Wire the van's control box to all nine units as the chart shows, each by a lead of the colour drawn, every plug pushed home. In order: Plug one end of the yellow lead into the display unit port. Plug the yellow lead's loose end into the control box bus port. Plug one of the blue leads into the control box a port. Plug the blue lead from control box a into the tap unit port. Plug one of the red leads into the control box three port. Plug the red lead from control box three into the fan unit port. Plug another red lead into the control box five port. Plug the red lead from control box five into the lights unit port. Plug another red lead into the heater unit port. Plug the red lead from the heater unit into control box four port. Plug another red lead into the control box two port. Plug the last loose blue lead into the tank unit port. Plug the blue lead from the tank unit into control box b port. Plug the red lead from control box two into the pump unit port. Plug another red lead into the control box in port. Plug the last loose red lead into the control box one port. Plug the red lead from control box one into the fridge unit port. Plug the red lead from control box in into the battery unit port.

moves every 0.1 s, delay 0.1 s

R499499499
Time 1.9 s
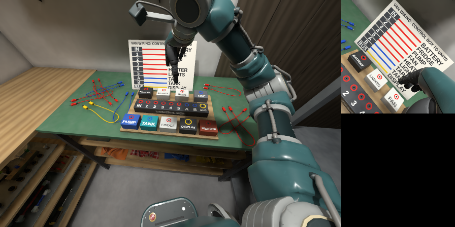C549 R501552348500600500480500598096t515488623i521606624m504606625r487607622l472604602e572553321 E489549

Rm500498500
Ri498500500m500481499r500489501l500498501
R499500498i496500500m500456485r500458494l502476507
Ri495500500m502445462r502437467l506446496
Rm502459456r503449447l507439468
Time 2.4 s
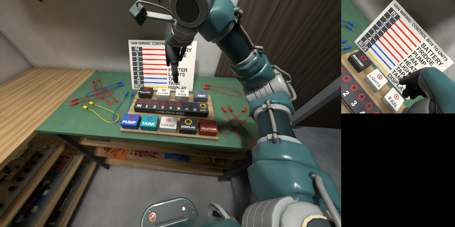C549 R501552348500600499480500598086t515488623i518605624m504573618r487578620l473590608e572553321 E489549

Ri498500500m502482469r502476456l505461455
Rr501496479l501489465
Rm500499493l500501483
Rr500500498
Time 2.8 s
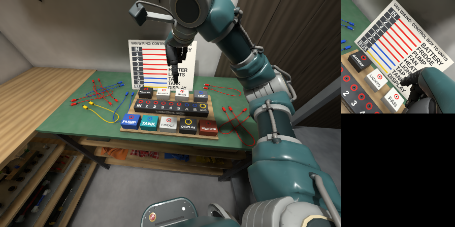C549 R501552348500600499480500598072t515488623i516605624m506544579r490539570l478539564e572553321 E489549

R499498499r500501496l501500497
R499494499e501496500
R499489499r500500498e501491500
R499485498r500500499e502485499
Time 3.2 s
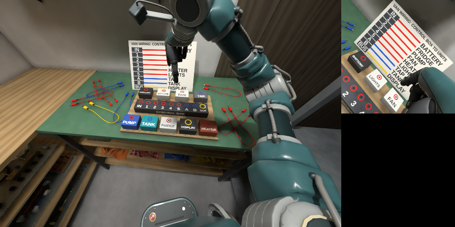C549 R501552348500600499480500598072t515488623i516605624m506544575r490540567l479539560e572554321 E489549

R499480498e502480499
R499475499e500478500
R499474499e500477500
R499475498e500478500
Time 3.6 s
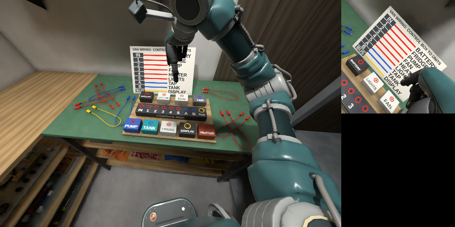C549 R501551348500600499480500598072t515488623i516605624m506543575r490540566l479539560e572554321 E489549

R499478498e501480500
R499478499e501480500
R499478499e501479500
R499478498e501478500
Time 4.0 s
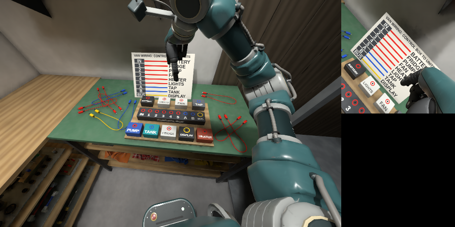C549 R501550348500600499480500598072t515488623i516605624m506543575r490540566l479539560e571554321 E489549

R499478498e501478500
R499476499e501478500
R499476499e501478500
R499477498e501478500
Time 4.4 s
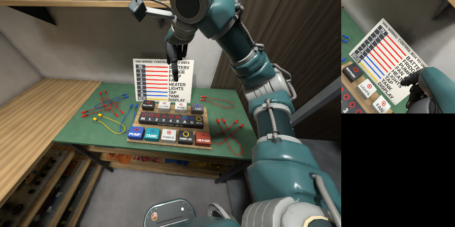C549 R501550348500600499480501598072t515488623i516605624m506543575r490540566l479539560e571554321 E489549

R499477498e501478500
R499478498e501479500
R499477499e501478500
R499477499e501478500
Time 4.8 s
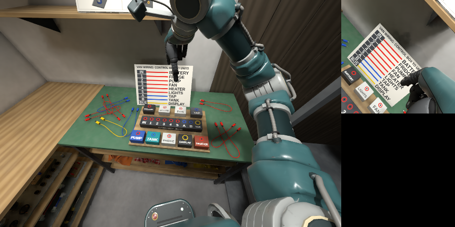C549 R501550348500600499480501598072t515488623i516605624m506543575r490540566l479539560e571554321 E489549

R499478498e503479499
R499479498e501479500
R499479499e501480500
R499481499e503481499
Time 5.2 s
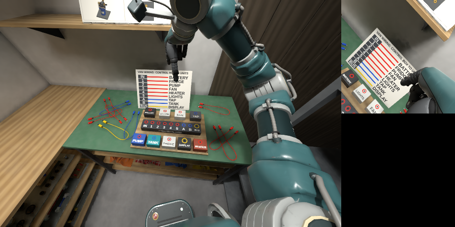C549 R501550348500600499480500598072t515488623i516605624m506543575r490540566l479539560e571554321 E489549

R499486498e504485499
R499492498
hold
R499498499
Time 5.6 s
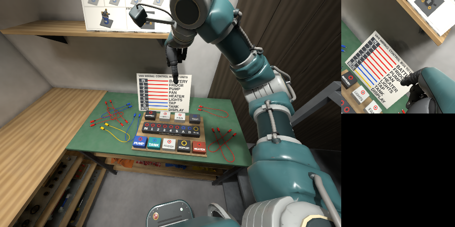C549 R501552348500600499480500598072t515488623i516605624m506543575r490540566l479539560e572554321 E489549

hold
hold
hold
R499499498 B500500501
B502500508
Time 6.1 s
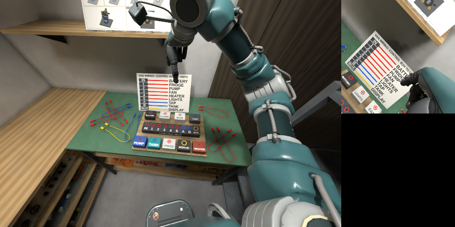C549 R501552348500600499480501598072t515488623i516605624m506543575r490540566l479539560e572553321 E489549

B504500519
B506499533
B509499545
B511499555
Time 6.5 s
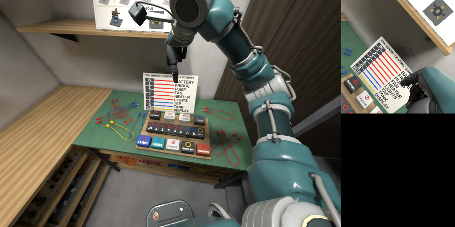C549 R501552348500600500480500598072t515488623i516605624m506543575r490540566l479539560e573553319 E489549

B513499563
B514499570
B515499574
B515499575
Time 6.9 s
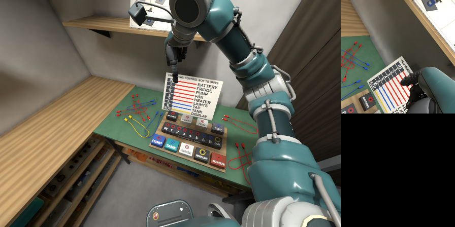C549 R501552348500600499480501598072t515488623i516605624m506543575r490540566l479539560e574553318 E489549

B515499575
B515500572
B514500567
B512499560
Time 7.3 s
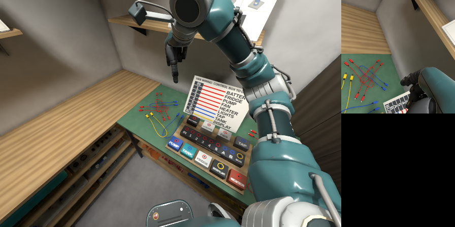C549 R501552348500600499480501598072t515488623i516605624m506543575r490540566l479539560e574553318 E489549

B510499552
B508499541
B505499528
B503500515
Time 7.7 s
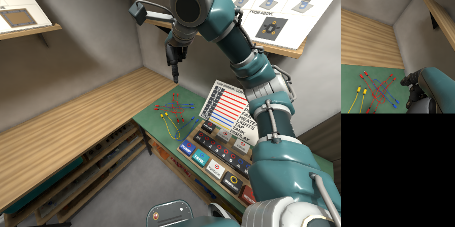C549 R501552347500600499480501598072t515488623i516605624m506543575r490540566l479539560e573553319 E489549

hold
hold
hold
hold
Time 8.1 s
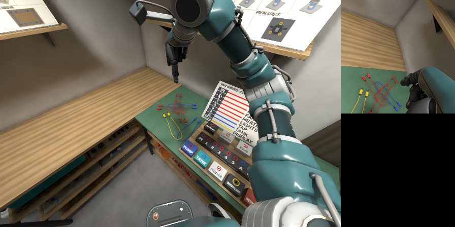C549 R501551347500600500480500598072t515488623i516605624m506543575r490540566l479539560e572553321 E489549

hold
hold
hold
hold
E493500
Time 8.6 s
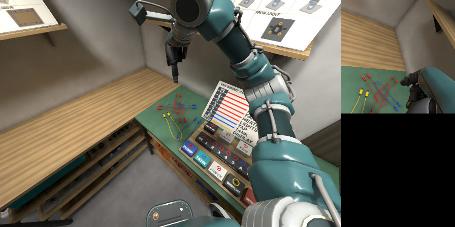C549 R501552348500600499480501598072t515488623i516605624m506543575r490540566l479539560e572553321 E489549

E471500
E439500
E407500
E386500
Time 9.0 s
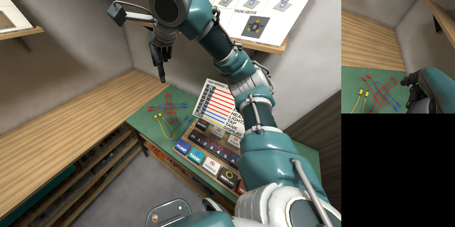C549 R484552346500600499465500594072t515488623i516605624m506543575r490540566l479539560e558553330 E480549

E381500
E395500
E425500
hold
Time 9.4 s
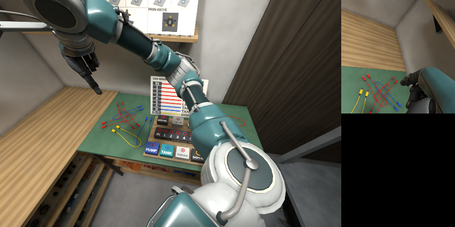C549 R432552325500600499425500566072t515488623i516605624m506543575r490540566l479539560e505553346 E452549

hold
hold
hold
hold
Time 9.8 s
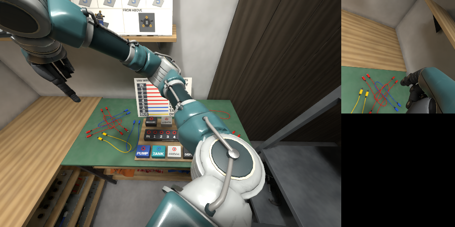C549 R424552318500600500419500559072t515488623i516605624m506543575r490540566l479539560e494553346 E446549

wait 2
R492504503501499500500t500505501i500495501
R482510509502497499500t500511501i500489501
R477521512503491497500t500512501i500489501
R476530513505486497500t500513500i500488500e516494506
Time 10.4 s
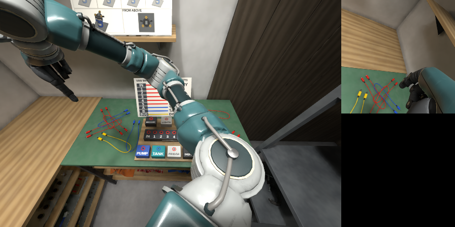C549 R418555322501600501417500556060t515496624i516597625m506543575r490540566l479539560e493554346 E446549

R478534512507484497500t500512500i500487500e517495506
R483532510508484497500t500513500i500487500e509507503
R484534507508483498500t500514500i500487500
R484533507508483498500t500512500i500488500
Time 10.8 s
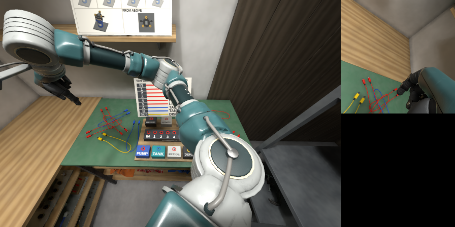C549 R409570327506599512406501534037t515511624i516581625m506543575r490540566l479539560e497555347 E446549

R485534507509483498500t500510500i500488500e501521499
R485533507509483499500t500508500i500494500e503523499
R486533506508483500500t500507500i499496500e504519499
R486533506508483500500t500503500i499497500
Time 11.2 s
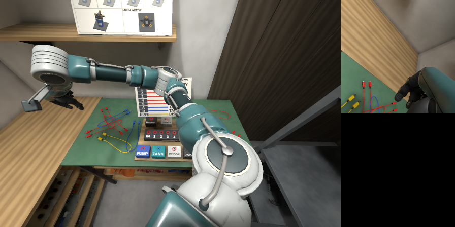C549 R403584331503597526400501509019t515523624i516570625m506543575r490540566l479539560e497563346 E446549

R487534507509484501500i500499500
R486534507508484501500t500509498i501490498m500500499r500500499l500500499
R486534507508483502500t500502500i500498500m501500500r500500499
R486533507508483502500t501508498i501492498m500500499
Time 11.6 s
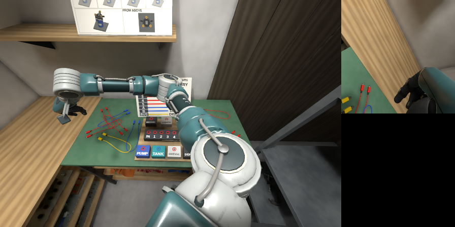C549 R396599336495593537401501484010t515529624i516564625m506543574r490540566l479539559e499570346 E446549

R487533508508483503500t500497501i499503501m500500501r500500501
R486533508508483503500r500500501l500500501
R487534508508483504500
R488535506508483504500
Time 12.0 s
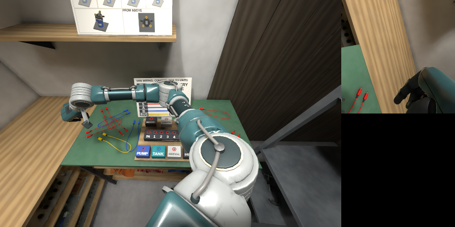C549 R389614340480587545409501459011t515528624i515565625m506543575r490540566l479539560e500576344 E446549

R491536506507483505500
R493536505507483505500e502511497
R495537504507483505500m500500499e502509497
R496538502506483506500
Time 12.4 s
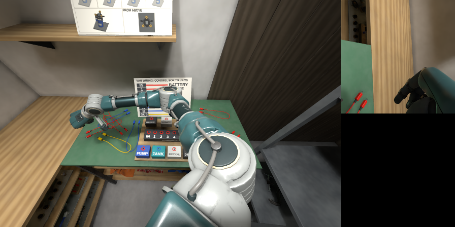C549 R384629343463580547422501437012t515527624i515566625m506543575r490540567l479539560e501582343 E446549

R497538501505483506500
R499538501506483506500
R499537501506483507500
R500536501505484507500e497540477
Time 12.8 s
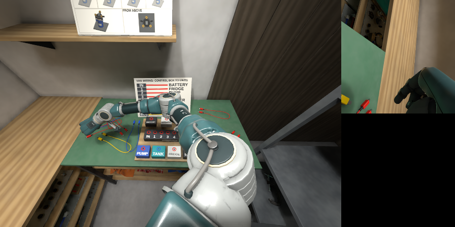C549 R383647344445572542440500420013t515527625i515566625m506543574r490540567l479539560e501588340 E446549

R500541500504485506500
R500548500503487505500
R500540499502492504500
R501527497
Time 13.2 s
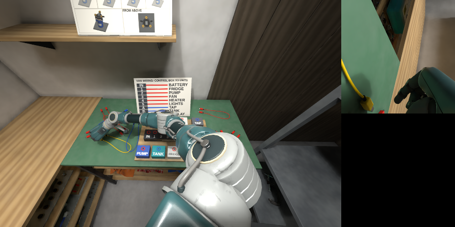C549 R382665345432566532457499410013t515527625i515566625m506543574r490540567l479539560e497605329 E446549

R501512498
hold
R500499499501500500500
hold
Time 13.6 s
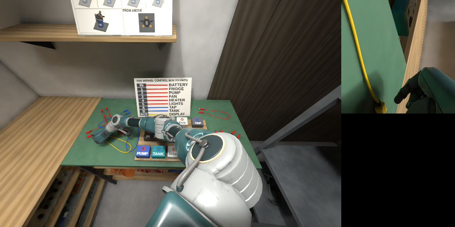C549 R382670345431565532458500409013t515527625i515566625m506543574r490540567l479539560e495608324 E446549

R500499499
R500504501501499500500
R500510502501498501500
R500513501
R501512499
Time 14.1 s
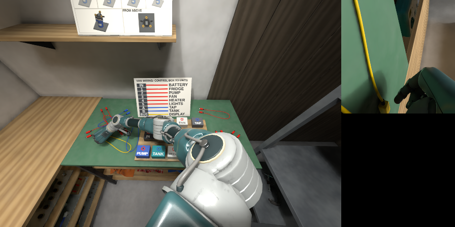C549 R382673346430564531459500409013t515527625i515566625m506543574r490540567l479539560e492609323 E446549

R501506498
hold
hold
hold
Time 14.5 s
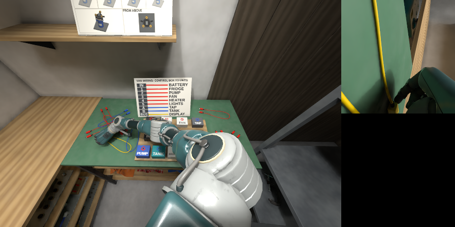C549 R382676346430564531460500408013t515527625i515566625m506543574r490540567l479539560e490610321 E446549

hold
R501498498
hold
hold
hold
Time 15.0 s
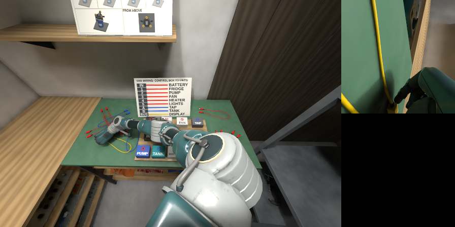C549 R382676346430564531460500409013t515527625i515566625m506543574r490540567l479539560e491610321 E446549

R501499498500499499500t500505500i500495500
R500499498499499499500t500506500
R500498499i501494500
Rt500505500i501494500
Rt500505500i501494500
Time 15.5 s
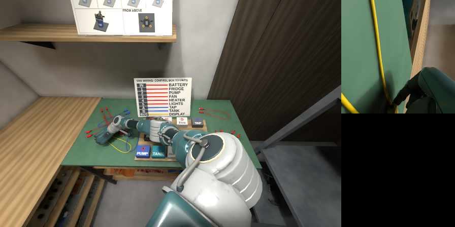C549 R382676345430565530460500408005t515532625i515561626m506543574r490540567l479539560e490609321 E446549

Rt500505498i500494498r500500499l500500499
Rt501516494i502485493m500500498r500500497l500500498
Rt503525489i505476488m500500497l501500497
R500493498t503528488i505474488m500500497r500500497
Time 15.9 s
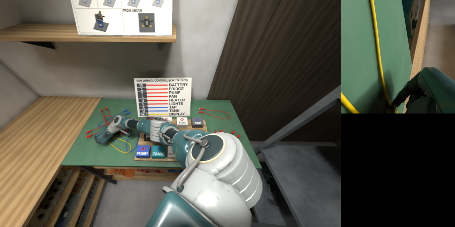C549 R382676346430565530460500408003t515533624i516559625m506543574r490540565l478539559e490609321 E446549

R500487498m500500497r500500497l501501497
R501480499m500500497r500500497
R501478499i505474488m500500497r500500497l500500498e511493513
R501485498m500500497r500500497l500500498e506494509
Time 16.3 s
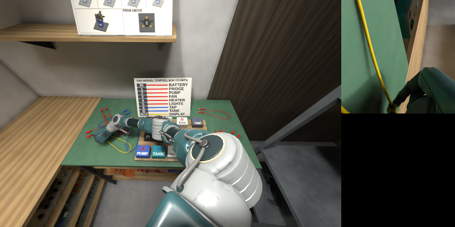C549 R382671345430565530460500408001t515535624i516559625m506544570r490540562l479540555e493608323 E446549

R501494498
Rm500500497r500501497l500501498
hold
R501497499500500501500t504526489m500500497l500501498
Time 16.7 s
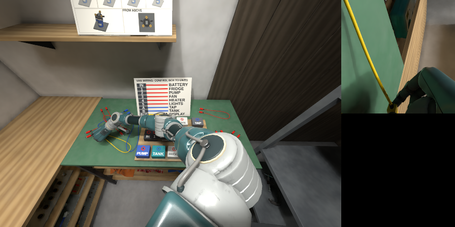C549 R382667345430565530460500408001t515535624i516559625m507544566r490540558l479540553e495607326 E446549

R505486498497502504500
R510472497493503507500t503525490i504475489m500501498r499501499l500501499
R516460496490504510500
R519452495489504513500e539503509
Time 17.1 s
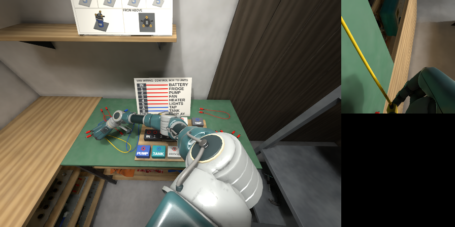C549 R385659345426562528458490410002t515535624i518559625m507544563r490541557l478542551e501607328 E446549

R522449495491503515500t504524490r500502499e540503506
R523449494493502516500e539505501
R524451493495501516500
R524451493497501515500
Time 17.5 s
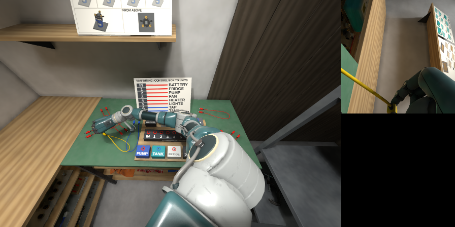C549 R394637343416548524458470414001t514535624i519558626m507545563r490543556l478542551e519608331 E446549

R525451494498500515500t506523490i501476488
R526452494500499515500e529503493
R527453493502499515500t507523490
R526452493503499514500e522509487
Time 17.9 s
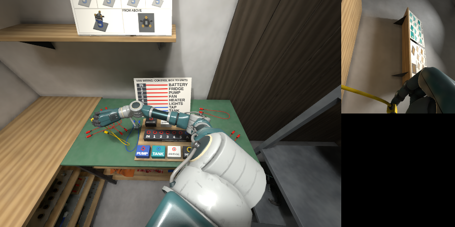C549 R405615341407529524466460415002t514535624i519558625m507545563r490543556l478542551e533610329 E446549

R526452493504498514500e517511486
R525452493505498514500e513512485
R525452494506498513500e510508488
R524452494507498512500e506507490
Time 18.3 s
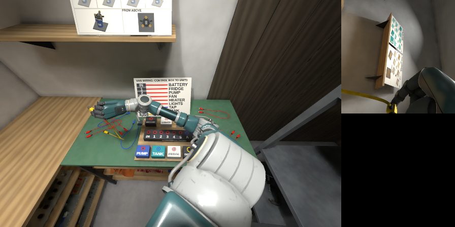C549 R416593338403508523476459412002t516535624i519558625m507545563r490543556l478542551e542613323 E446549

R522451494508499511500e502506493
R521451494509499510500t507524490i502477489e502500500
R520449495510500509500e504492507
R521448496509500508500e506487511
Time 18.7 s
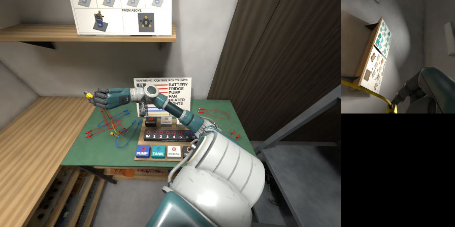C549 R426571337403490521483468407002t518534624i516558625m507545563r490543556l478542551e544615321 E446549

R522449498509501506500t502525490i504478490
R524451500509502504500
R529454502509502503500t498524490e515479512
R535458504509503502500e521479508
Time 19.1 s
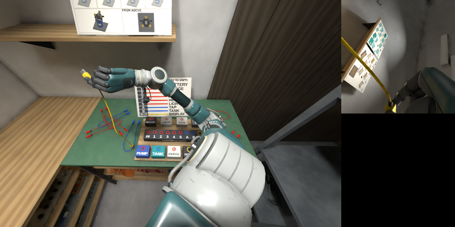C549 R434552337404481521484478404002t522535624i518558625m507545563r490543556l478542551e548607327 E446549

R541466508509504501500e523484501
R546474511509505500500e523491495
R549483513508506499500i502476489e522498489
R551489514507507498500e519504485
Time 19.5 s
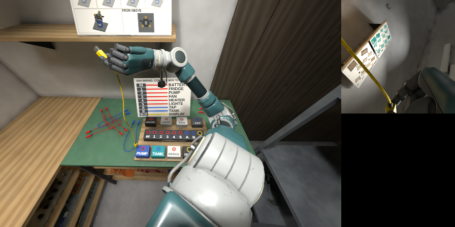C549 R455535342406476524477493403002t519535624i518558625m507545563r490543556l478542551e557600328 E446549

R552494514507508497500e516507484
R552497514506509497500e514508483
R553499515505509496500e513507484
R553500515504510495500e511505486
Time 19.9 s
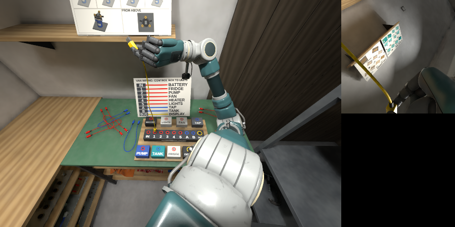C549 R477533349408477533466503406002t518535624i516558625m507545563r490543556l478542551e565602321 E446549

R553500514504511495500e510505487
R553500513503512495500e510503488
R553500512501513495500t500523491e511501489
R553500512500514495500e511500490
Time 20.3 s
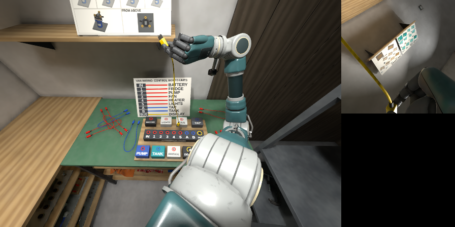C549 R501533355413482546451511413002t518535624i516558625m507545563r490543556l478542551e569604316 E446549

R553501512499514495500e510498492
R553501512498515495500e510496493
R553500512497516495500e513494492
R552500512496516495500e517491489
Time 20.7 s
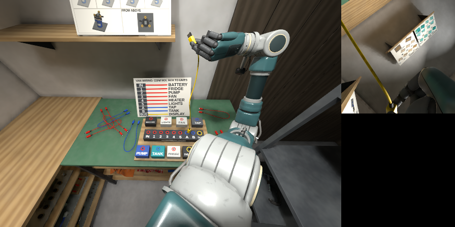C549 R525533361424488564435515426002t518535624i516558625m507545563r490543556l478542551e574603312 E446549

R552500512495516496500e516490490
R552500513495517497500e514490492
R551500513493518497500
R550500514492518497500t499524490
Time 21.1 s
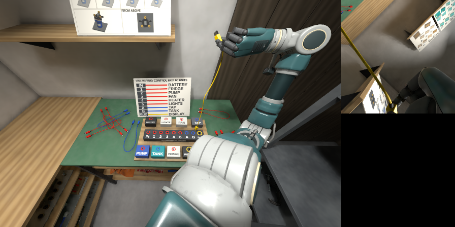C549 R548533367442497581419514442002t518535624i516558625m507545563r490543556l478542551e580599309 E446549

R550501515492517498500
R550502516491517498500
R550502517490517499500e513482496
R549503517489517499500
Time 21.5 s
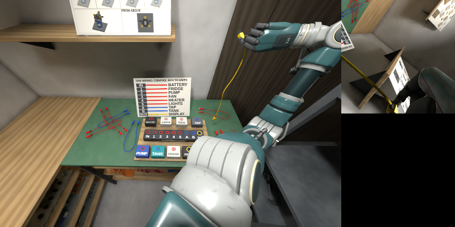C549 R572534375463510593408510462002t516535624i516558625m507545563r490543556l478542551e585592308 E446549

R549507517489517499500
R546512516488516500500
R536525511487515501500
R523538503486515500500
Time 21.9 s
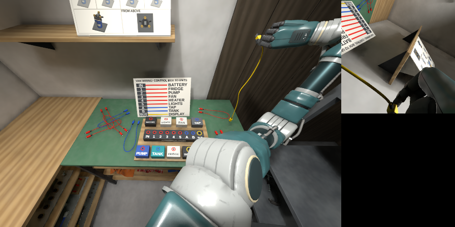C549 R593539382485526595402506483002t515535624i516558625m507545563r490543556l478542551e590585306 E446549

R503545492486514500500
R485545484485512501500
R474544480484511502500
R470542478484509502500e496525471
